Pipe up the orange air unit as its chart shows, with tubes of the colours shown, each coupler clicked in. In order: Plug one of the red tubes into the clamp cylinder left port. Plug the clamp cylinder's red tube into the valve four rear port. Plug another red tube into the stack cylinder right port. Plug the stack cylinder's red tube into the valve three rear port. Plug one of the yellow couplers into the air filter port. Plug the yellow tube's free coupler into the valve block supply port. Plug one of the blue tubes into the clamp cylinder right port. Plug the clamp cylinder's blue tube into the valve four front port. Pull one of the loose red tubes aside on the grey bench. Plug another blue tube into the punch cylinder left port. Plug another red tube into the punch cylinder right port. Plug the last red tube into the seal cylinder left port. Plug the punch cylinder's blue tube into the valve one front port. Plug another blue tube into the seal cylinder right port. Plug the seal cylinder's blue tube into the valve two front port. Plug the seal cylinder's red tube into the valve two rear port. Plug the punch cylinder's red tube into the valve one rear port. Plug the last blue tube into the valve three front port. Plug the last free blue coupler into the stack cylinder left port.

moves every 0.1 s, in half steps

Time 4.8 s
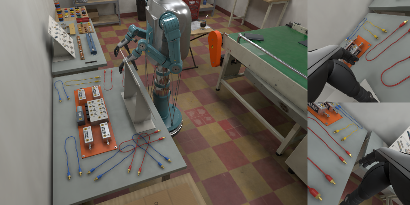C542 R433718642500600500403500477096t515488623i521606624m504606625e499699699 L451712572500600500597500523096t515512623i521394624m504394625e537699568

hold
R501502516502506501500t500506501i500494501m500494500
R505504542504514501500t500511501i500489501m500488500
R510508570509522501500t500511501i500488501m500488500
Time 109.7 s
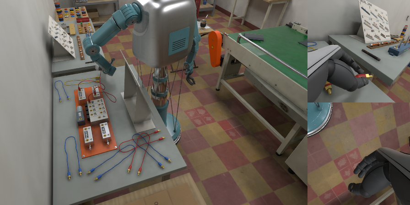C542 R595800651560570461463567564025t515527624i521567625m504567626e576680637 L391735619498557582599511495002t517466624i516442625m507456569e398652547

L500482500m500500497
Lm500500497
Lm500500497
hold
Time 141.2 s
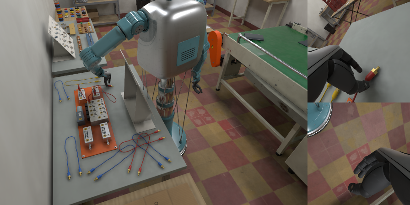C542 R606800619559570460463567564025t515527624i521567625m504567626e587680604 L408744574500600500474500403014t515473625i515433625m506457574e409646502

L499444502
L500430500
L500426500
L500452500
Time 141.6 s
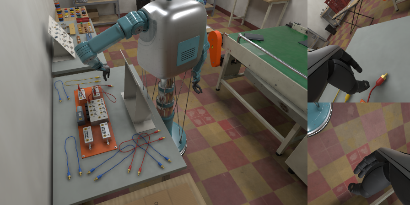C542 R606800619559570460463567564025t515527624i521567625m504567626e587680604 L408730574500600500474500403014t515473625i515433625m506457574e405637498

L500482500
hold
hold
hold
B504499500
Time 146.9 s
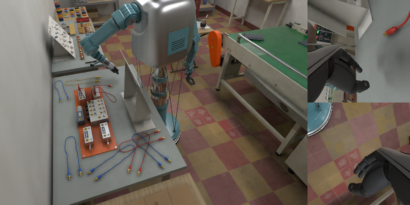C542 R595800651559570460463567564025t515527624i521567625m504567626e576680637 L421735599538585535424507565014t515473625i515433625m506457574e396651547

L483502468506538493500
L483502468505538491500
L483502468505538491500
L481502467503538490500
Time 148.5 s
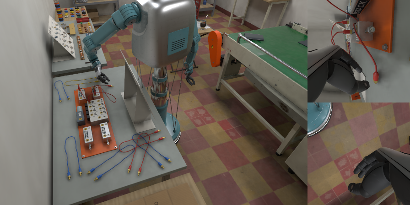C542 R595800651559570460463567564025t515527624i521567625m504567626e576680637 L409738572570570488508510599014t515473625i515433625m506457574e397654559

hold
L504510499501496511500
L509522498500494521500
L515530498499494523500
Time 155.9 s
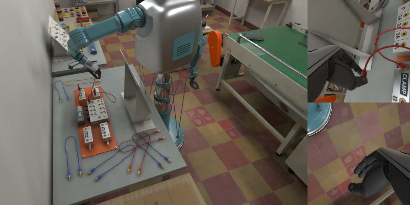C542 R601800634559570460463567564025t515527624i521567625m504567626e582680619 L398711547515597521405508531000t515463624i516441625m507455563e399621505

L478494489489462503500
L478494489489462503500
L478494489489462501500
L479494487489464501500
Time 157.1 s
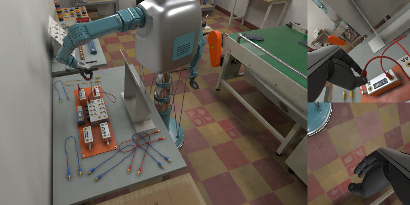C542 R601800634559570460463567564025t515527624i521567625m504567626e582680619 L385708538506600503414507449000t515463624i516441625m507455563e402613500

L484496485490462493500
L484496485492462493500
L486496483492462493500
L487496481492462493500
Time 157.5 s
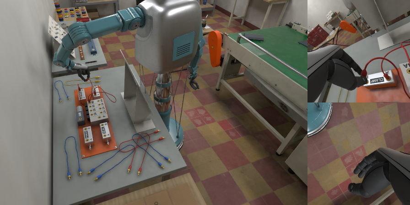C542 R601800634559570460463567564025t515527624i521567625m504567626e582680619 L382707535511599498432506427000t515463624i516441625m507455563e402612499

L489496482492462491500
L489498482493462489500
L489498480495462490500
L491498481495462490500
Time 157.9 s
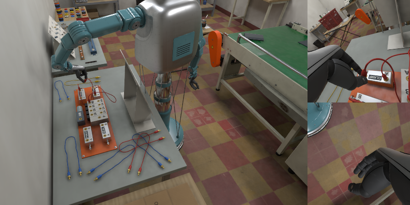C542 R601800634559570460463567564025t515527624i521567625m504567626e582680619 L380706531519598497455506411000t516463624i516441625m507455563e403610498

L492498479495464490500
L494498479495464490500
L494498477497462489500
L496498478497462489500
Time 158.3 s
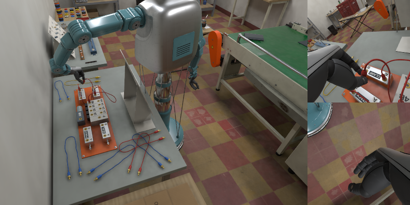C542 R601800634559570460463567564025t515527624i521567625m504567626e582680619 L379706527527596500482505402000t516463624i516441625m507455563e404609497

L498498479499462489500
L498498479499462489500
L499500477499462489500
L501500477502462488500
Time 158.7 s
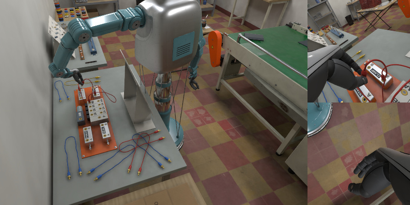C542 R601800634559570460463567564025t515527624i521567625m504567626e582680619 L379705522533594508510505401000t516463624i516441625m507455563e405607496

L503500478502462488500
L503502476502462488500
L503502476503462489500
L505502476505462491500
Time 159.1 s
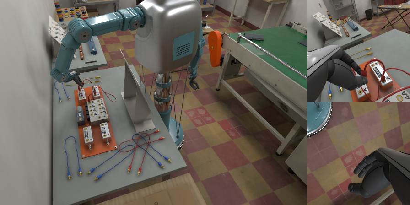C542 R601800634559570460463567564025t515527624i521567625m504567626e582680619 L379705518538590520537504407000t516463624i516441625m507455563e405606495

L507502477505462491500
L507504477505462489500
L506504479505462489500
L508506480507464490500
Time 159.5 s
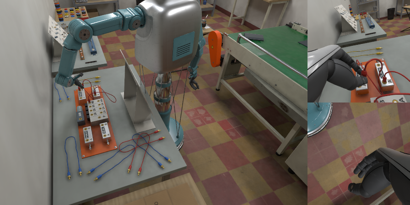C542 R601800634559570460463567564025t515527624i521567625m504567626e582680619 L381706514537587533562504421000t516463624i516441625m507455563e406606494

L509506478507464492500
L511508478509462492500
L510508480509462492500
L510508480509462492500
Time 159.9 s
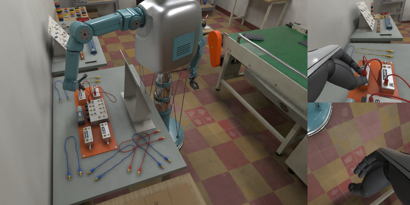C542 R601800634559570460463567564025t515527624i521567625m504567626e582680619 L382707510531582548581504441000t516463624i516441625m507455563e406608494

L510510480508462494500
L512512481510462495500
L512512483512462495500
L512512483511462497500
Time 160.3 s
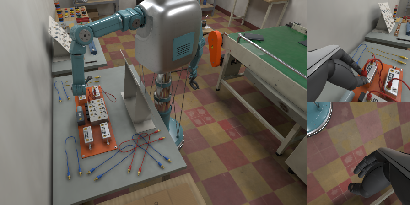C542 R601800634559570460463567564025t515527624i521567625m504567626e582680619 L384709506519577561594503466000t516463624i516441625m507455563e406611494

L513516483509462497500t501484494
L513520483511464497500
L517540480511466497500
L521562473509470498500
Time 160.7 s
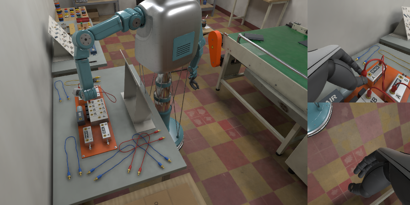C542 R601800634559570460463567564025t515527624i521567625m504567626e582680619 L386714503504571570600503492000t515463624i516441625m507455563e407619494

L519566479506478500500
L514554488504486501500
L506530495
L502512499
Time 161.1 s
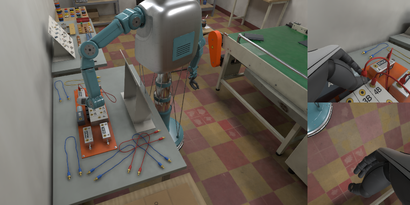C542 R601800634559570460463567564025t515527624i521567625m504567626e582680619 L389724499496569572600503503000t515463624i516441625m507455563e410633496

L500502500
hold
hold
hold
L504512499
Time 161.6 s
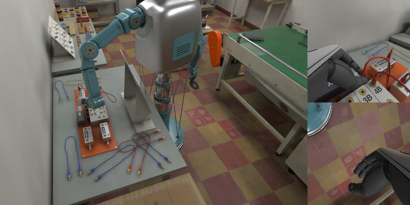C542 R601800634559570460463567564025t515527624i521567625m504567626e582680619 L389725499495569572600503503000t515463624i516441625m507455563e410633496

L510522501
L514526502e508530509
L510522501498500501500
L506512502
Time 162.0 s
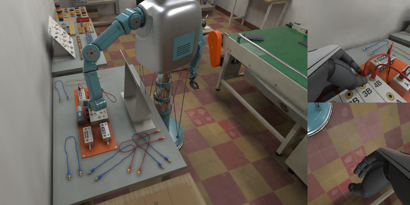C542 R601800634559570460463567564025t515527624i521567625m504567626e582680619 L391729500496569572600503503000t515463624i516441625m507455563e412638497

L502504499
hold
L500500500
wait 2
L500502500
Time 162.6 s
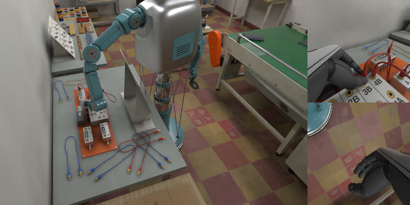C542 R601800634559570460463567564025t515527624i521567625m504567626e582680619 L392730500495570571600503503000t515463624i516441625m507455563e412639497

L500506500
L500508500
L500510500
L500510500
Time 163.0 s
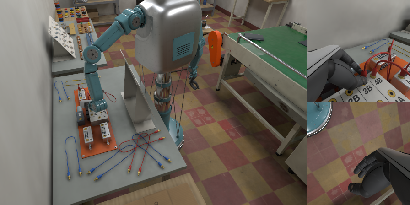C542 R601800634559570460463567564025t515527624i521567625m504567626e582680619 L391731500495570571600503503000t515463624i516441625m507455563e412640497

L502508501
L502508501
L501510502
L501510502
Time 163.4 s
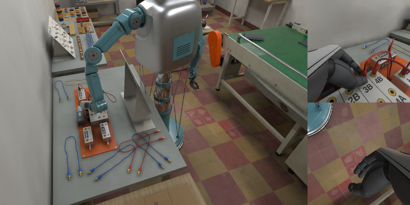C542 R601800634559570460463567564025t515527624i521567625m504567626e582680619 L392733500495570572600504503000t516463624i516441625m507455563e413642497

hold
L502506501
hold
hold
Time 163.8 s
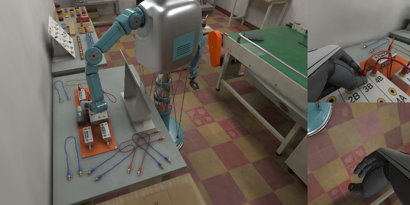C542 R601800634559570460463567564025t515527624i521567625m504567626e582680619 L392733500495570572600504503000t516463624i516441625m507455563e414642497

Lt500489496i502512496
L502502501t500496499i501504499
Lt500501500i500499500
L501500498t500501500i500499500
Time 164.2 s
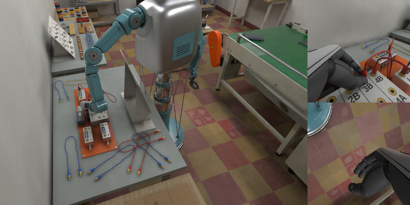C542 R601800634559570460463567564025t515527624i521567625m504567626e582680619 L392733500495570571600504503002t516465625i516439626m507455563e413642497

Lt500501500i499498500
L500500500t500502500i499498500
L497502503t500507500i500495500m500500502
L494504505t500507500i500495500m500500504
L494504505i500497500m500501504
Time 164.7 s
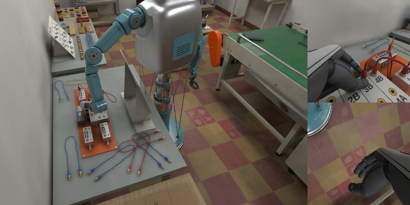C542 R601800634559570460463567564025t515527624i521567625m504567626e582680619 L391733500495570571600503503010t516470625i515435626m507455565e413642497

L498502501m500503505
Lm500502505
Lm500500503
Lm500500502
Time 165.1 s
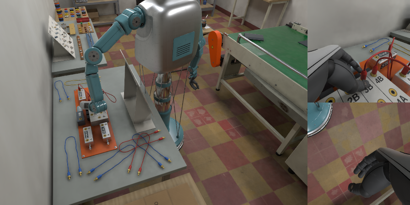C542 R601800634559570460463567564025t515527624i521567625m504567626e582680619 L391734500495570571600503503012t516472624i515434626m507458571e413642498

L499498502t499495500i500506500m499499504
L499494502
L499494504t499495500i500506500
Lt500495500i501506500
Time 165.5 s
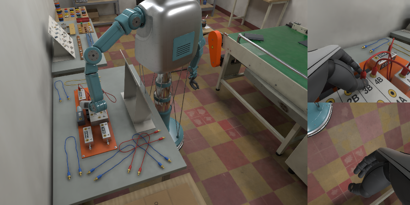C542 R601800634559570460463567564025t515527624i521567625m504567626e582680619 L391733500495570571600503503005t515468625i515439626m506457574e413641497

Lt501495500i501506500
Lt500499500i500503500
Lt501486495i502515494m500500498
Lt503472487i505527486m501500497
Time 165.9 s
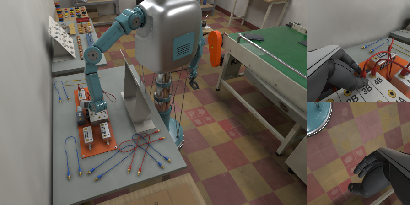C542 R601800634559570460463567564025t515527624i521567625m504567626e582680619 L391733501495570571600503503002t515467625i516442626m506457574e413641498

Lt505462480i508535479m501500497
Lm500500497
L501502498m500500497
L502506499m500500497
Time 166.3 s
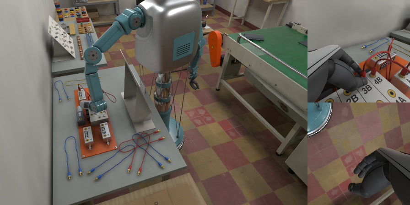C542 R601800634559570460463567564025t515527624i521567625m504567626e582680619 L391733501495570571600503503000t515465624i516443625m506456570e413642498

Lm500500497
L502506501
Lt505464482m500500497
hold
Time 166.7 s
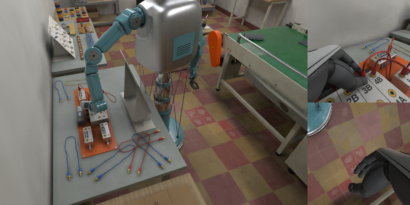C542 R601800634559570460463567564025t515527624i521567625m504567626e582680619 L391733500495570572600504503000t515465624i516443625m506456566e413642498

Lm500500497
hold
L502508501
L502512501m500499498
L504514501
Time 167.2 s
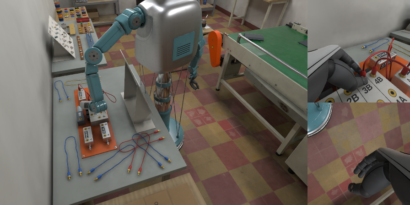C542 R601800634559570460463567564025t515527624i521567625m504567626e582680619 L391734500495570572600504503000t516465624i516443625m507456564e414643498

L504516501
L504516501
L504518501
L505516504
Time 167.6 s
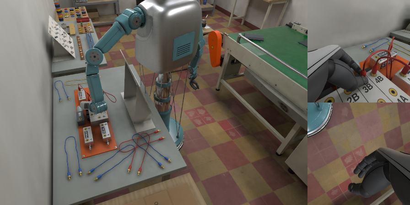C542 R601800634559570460463567564025t515527624i521567625m504567626e582680619 L391735500495569572600504503001t517465624i516443625m507455563e414644498

L505512504
L506510502
L508510502
hold
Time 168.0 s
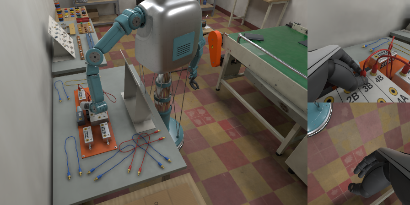C542 R601800634559570460463567564025t515527624i521567625m504567626e582680619 L391735500494570572600504503001t517465624i516443625m507455563e414644498

hold
L504506499
L502504499t502464481i507535479
L501500498
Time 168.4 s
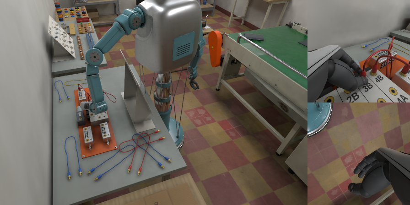C542 R601800634559570460463567564025t515527624i521567625m504567626e582680619 L391735500495570572600504503001t516465624i516443625m507455563e414644498

L502498501t501472488i505527486
Lt500490497i501510497
L501500498t501501500i499500500
Lt501501500i499499500
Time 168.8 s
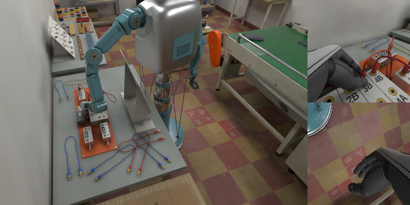C542 R601800634559570460463567564025t515527624i521567625m504567626e582680619 L391735500495570571600504503003t515466624i516442626m507455563e414643498

Lt501501500i500499500
Lt501502499i500498499
Lt500505499i499495499m500500502
L500490492t499506500i499492499
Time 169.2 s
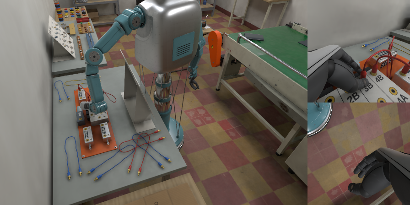C542 R601800634559570460463567564025t515527624i521567625m504567626e582680619 L391735500495570571600503503007t516469624i516439625m507455563e414643498

L501478482m500501507
L502462467t499502501i500497501m500501504
L503450461m500501507
L502442473501506498500i500501500m500500505
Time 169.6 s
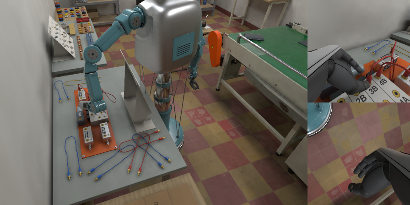C542 R601800634559570460463567564025t515527624i521567625m504567626e582680619 L392727494495570571600503503014t515474625i515432626m507456569e413638495

L498436491501514498500m500500505
L497430503500524500500
L498428508502534501500
L497436510502538501500
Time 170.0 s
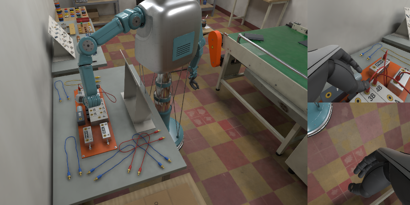C542 R601800634559570460463567564025t515527624i521567625m504567626e582680619 L392713494507570571599503488013t515474625i515433625m507457574e409626494

L497446510500538500500
L497454510500538500500
L499460510502540499500
L498466512502538499500
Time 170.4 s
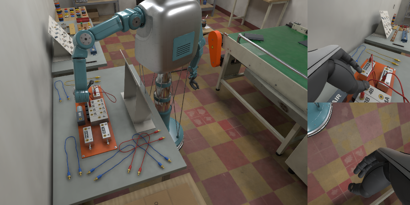C542 R601800634559570460463567564025t515527624i521567625m504567626e582680619 L392703496526570567592503461013t515474625i515433625m507457574e407617493

L498468514500538500500
L498472514500538500500
L500474515500538500500
L500478515500538500500
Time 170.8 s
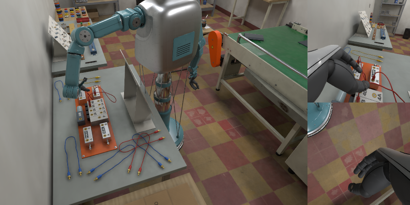C542 R601800634559570460463567564025t515527624i521567625m504567626e582680619 L393697498543570557578503437013t515474625i515433625m507457574e407613494

L499480516500538500500
L499482516501538498500
L499484516500538500500
L501486517502538501500
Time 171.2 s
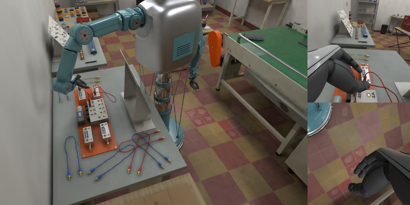C542 R601800634559570460463567564025t515527624i521567625m504567626e582680619 L393693501557570543557503418013t515474625i515433625m507457574e406610494

L501488517502538501500
L501490519501538498500
L501490519500536500500
L502492520500536500500
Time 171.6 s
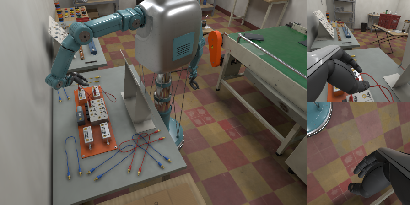C542 R601800634559570460463567564025t515527624i521567625m504567626e582680619 L394691504567570526533503406013t515474625i515433625m507457574e405609495

L504494520500538500500
L504494522500538500500
L502496520500538500500
L502496520500538500500
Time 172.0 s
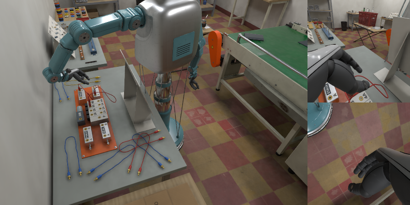C542 R601800634559570460463567564025t515527624i521567625m504567626e582680619 L395690508571570506506503400013t515474625i515433625m507457574e404609496

L504498520500536500500
L503498518500528500500
L501500511501520498500
L501500504501512498500
